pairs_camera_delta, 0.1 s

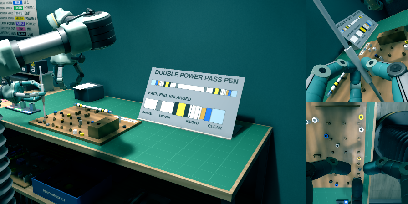R -321 -52 1080, 0 96 29, -88 14 -45, 22, tips 0 -19 133, 16 10 133, -16 10 133. L -456 -38 1192, 100 2 2, 2 29 -96, 5, tips 0 15 147, 6 -6 143, -5 -6 143. Base. Camera 446, 0 -96 -29

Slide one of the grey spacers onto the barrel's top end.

R: position x=+0 y=+0 z=+0 thumb thumb_x=+0 thumb_y=+0 thumb_z=-1 index index_x=+0 index_y=-1 index_z=+0 middle middle_x=+0 middle_y=-1 middle_z=+0 | L: position x=-4 y=+4 z=+0 grip=-5 thumb thumb_x=+0 thumb_y=-20 thumb_z=-11 index index_x=-15 index_y=+12 index_z=-12 middle middle_x=+15 middle_y=+12 middle_z=-12 | base forward=+0 left=+0 turn_left=+0.0
